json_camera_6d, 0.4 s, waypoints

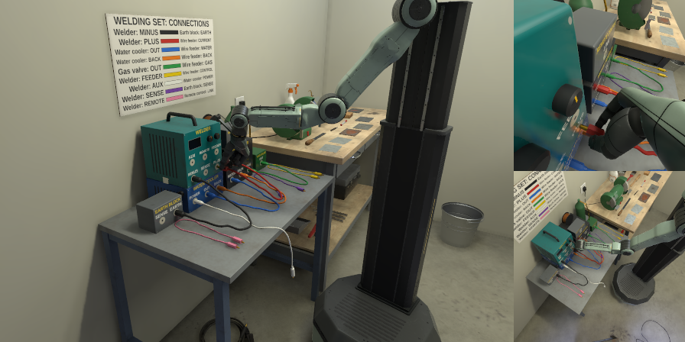R -134 -18 1498, -51 83 21, 48 7 87, 7, tips 21 38 149, 21 74 150, 8 54 76, -14 52 67. Base. Camera 1480, 0 -93 -37
{"arm": {"position": [-0.134, -0.018, 1.498], "rotation": [-0.712, -0.546, 0.441, 0.485, 0.072, 0.872], "gripper": 0.007, "thumb": [0.021, 0.038, 0.149], "index": [0.021, 0.074, 0.150], "middle": [0.008, 0.054, 0.076], "ring": [-0.014, 0.052, 0.067]}, "base": [0.000, 0.000, 0.000]}

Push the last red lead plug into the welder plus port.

{"arm": {"position": [-0.138, -0.018, 1.500], "rotation": [-0.710, -0.548, 0.442, 0.489, 0.069, 0.870], "gripper": 0.000, "thumb": [0.025, 0.057, 0.143], "index": [0.024, 0.056, 0.144], "middle": [0.008, 0.054, 0.075], "ring": [-0.014, 0.052, 0.067]}, "base": [-0.001, 0.000, 0.000]}
